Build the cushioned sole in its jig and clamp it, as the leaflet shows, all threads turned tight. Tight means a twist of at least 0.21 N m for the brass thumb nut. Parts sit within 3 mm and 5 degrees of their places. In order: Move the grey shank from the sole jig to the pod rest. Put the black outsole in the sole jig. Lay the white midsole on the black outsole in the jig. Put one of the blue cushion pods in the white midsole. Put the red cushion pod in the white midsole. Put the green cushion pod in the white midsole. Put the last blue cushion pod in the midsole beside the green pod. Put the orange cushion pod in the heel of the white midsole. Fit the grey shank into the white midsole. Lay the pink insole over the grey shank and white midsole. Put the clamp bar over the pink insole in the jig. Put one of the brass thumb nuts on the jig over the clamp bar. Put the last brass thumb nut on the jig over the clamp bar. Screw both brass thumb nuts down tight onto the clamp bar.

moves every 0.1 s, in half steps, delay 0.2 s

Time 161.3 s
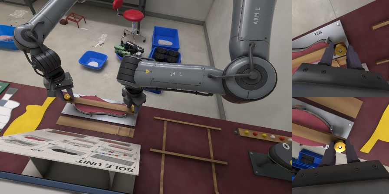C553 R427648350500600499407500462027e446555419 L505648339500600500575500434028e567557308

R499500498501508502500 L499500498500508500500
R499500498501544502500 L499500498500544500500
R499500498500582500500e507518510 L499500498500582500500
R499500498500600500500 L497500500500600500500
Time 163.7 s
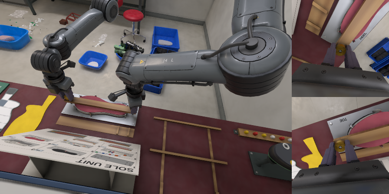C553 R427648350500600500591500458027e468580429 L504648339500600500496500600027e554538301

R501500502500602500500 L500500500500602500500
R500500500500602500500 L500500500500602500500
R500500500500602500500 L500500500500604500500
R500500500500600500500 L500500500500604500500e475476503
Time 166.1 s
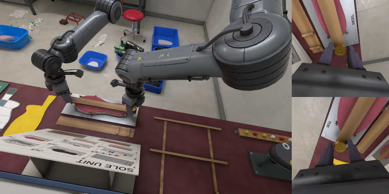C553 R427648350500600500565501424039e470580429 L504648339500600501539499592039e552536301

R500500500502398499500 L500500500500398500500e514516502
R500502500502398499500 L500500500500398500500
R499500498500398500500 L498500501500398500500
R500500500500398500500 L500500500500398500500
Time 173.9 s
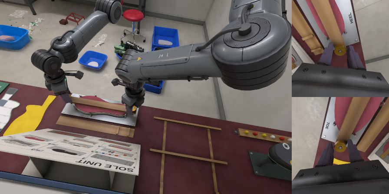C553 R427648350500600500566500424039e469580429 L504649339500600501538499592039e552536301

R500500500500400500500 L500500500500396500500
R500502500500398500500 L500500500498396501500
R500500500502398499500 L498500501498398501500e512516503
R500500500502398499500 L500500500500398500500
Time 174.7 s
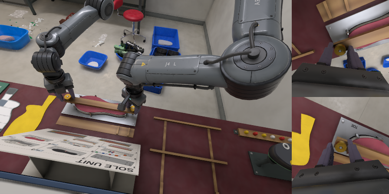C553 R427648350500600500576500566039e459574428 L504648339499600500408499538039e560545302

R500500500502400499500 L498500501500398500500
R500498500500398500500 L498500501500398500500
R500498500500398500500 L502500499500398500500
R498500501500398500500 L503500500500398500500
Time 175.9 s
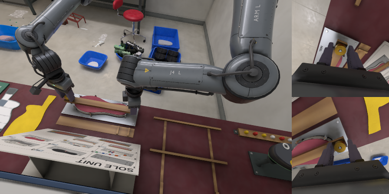C553 R427648350500600499402500517039e447557419 L504649339500600499529499404039e566556307

R499500498501440502500 L501500502500442500500
L500500500500480500500
hold
hold
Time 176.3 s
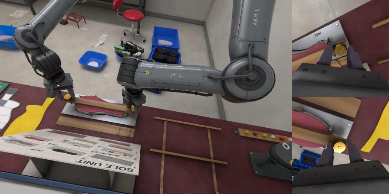C553 R427648350500600500407499462039e447555418 L504649339500600500575499434039e567558309

R500500500499500498461 L498500501500500500461
hold
hold
hold
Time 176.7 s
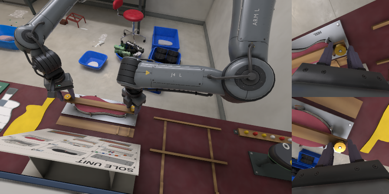C553 R427648350500600499407500462039e447555418 L504649339501600500576499435039e567559309

hold
hold
R499500498501508502500 L499498498500508500500
R499500498501542502500 L499500498500542500500e496488491
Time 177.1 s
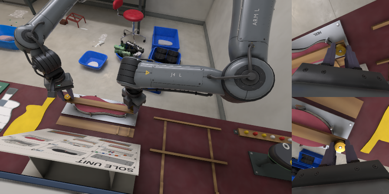C553 R427648350501600499407500462027e447555418 L505649339501600500576499434027e567558309

R499500498500578500500 L499500498501580502500
R499500498500596500500 L497500500500596500500
R499500498500600500500 L497498500500598500500
R499500498500600500500e506524515 L497498500500598500500
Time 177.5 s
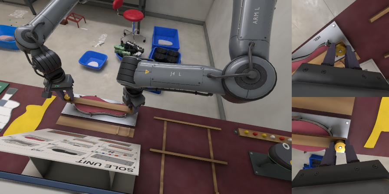C553 R427648350500600500400500502027e447557419 L505649339501600499543499410027e566556307

R499500498500598500500 L498498501500598500500
R497500500500598500500 L498500501500600500500e490480490
R497500500498598501500 L498500501500600500500
R497500500498598501500 L498500501500598500500
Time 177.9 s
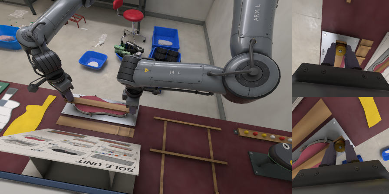C553 R428648350500600500429500570027e449562421 L505649339500600499470499405027e564553305

R497500500500600500500 L498500501500598500500
R497500500500600500500 L498498501500600500500
R497500500500598500500 L498498501500600500500e487478492
R497500500500598500500e529534516 L498498501500600500500
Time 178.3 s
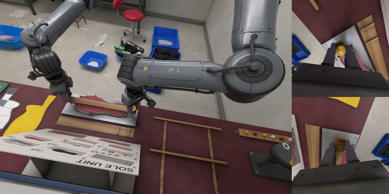C553 R428648350500600500496500600027e452567424 L505649339500600499413499451027e562549304

R497500500500598500500 L498498501500598500500
R497500500500598500500 L500498503500598500500
R498500501500598500500 L500498503500598500500
R498500501500598500500 L500500503500600500500
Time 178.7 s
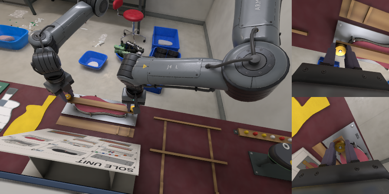C553 R427649350500600500572500569027e458574427 L504649339499600500406499533027e560545302

R498500501500592500500 L500500503500592500500e482478496
R498500501500556500500 L500498503500558500500
R498500501500520500500
hold
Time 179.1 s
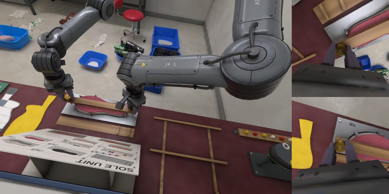C553 R427649350500600500599500516027e463577429 L504649339499600500440500580027e557542302

hold
R498500501500542500500 L500498503500546500500
R498500501500580500500 L500500503500582500500
R498500501500560500500 L501498502500560500500
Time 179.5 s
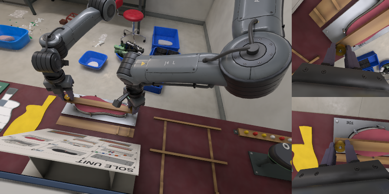C553 R427649350500600500600500509027e464578429 L504649339499600500446500584027e556541301

hold
L497498500502506499500
hold
L497498500500502500500
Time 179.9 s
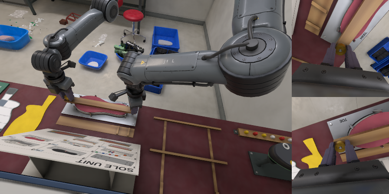C553 R427649350500600500597500475028e466579429 L505649339500600500478500598028e555540301

hold
R499500498500510500500
R499500498500546500500
R498500501500576500500
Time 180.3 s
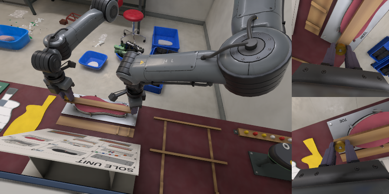C553 R427649350500600500596500473028e466579429 L505649339500600500478500598028e555540301

R498500501500558500500
hold
R500500500500506500500
hold
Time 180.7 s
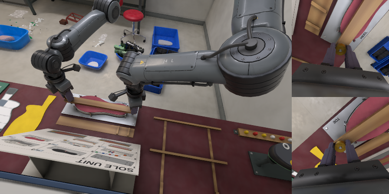C553 R427649350500600500580500440030e468580429 L505649339500600500479500598028e555540301

hold
L496500501500532500500
L496500501500558500500
L498500501501544502500
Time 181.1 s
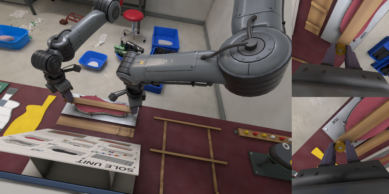C553 R427649350500600500579500439029e468580429 L505649339500600500481500598029e554539301

hold
hold
hold
R498500501500500500517 L503500500500500500517
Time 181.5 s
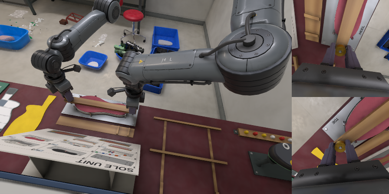C553 R427649350500600500579500439029e468580429 L504649339500600501506500600029e554538301

hold
hold
hold
hold
R502500499
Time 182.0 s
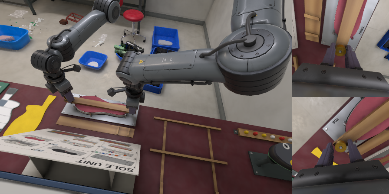C553 R427649350500600500579500439046e468580429 L504649339500600501506500600037e554538301

hold
hold
R498480501500500500514 L500480503500500500514
R494448502 L500446507
R472428503 L503428525
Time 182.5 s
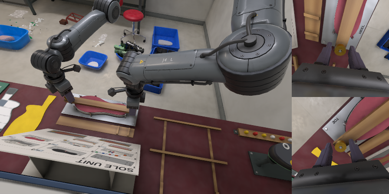C553 R427648350500600500579500439046e468580429 L505648339500600501506499600053e554538301

R443430506 L508432556
R425444512 L508446573e463484507
R428462512 L508462573
R449478507 L509478550
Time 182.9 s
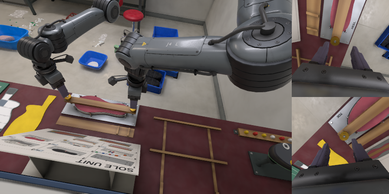C553 R419634351500600500579500439060e464577428 L506634347499600500506500600060e551532300

R480492502 L505492521
L502500503
hold
hold
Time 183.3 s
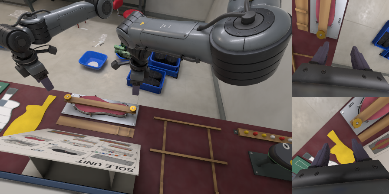C553 R410630352501600500579500439060e461575427 L507630356499600500506500600060e547532301

hold
L500500500
hold
hold
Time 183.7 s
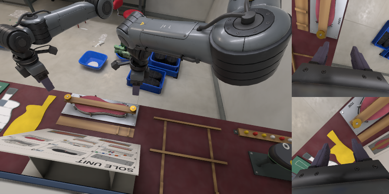C553 R410630352500600500579500439060e461575427 L507630356500600500506500600060e547532301

hold
hold
hold
hold
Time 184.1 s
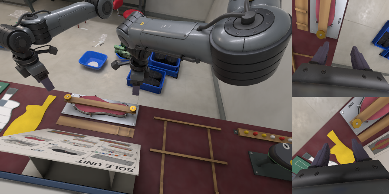C553 R410630352500600500579500439060e461575427 L507630356500600501506500600060e547532301

hold
hold
hold
hold
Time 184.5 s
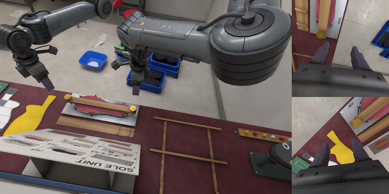C553 R410630352500600500579500439060e461575427 L507630356500600501506500600060e547532301

done
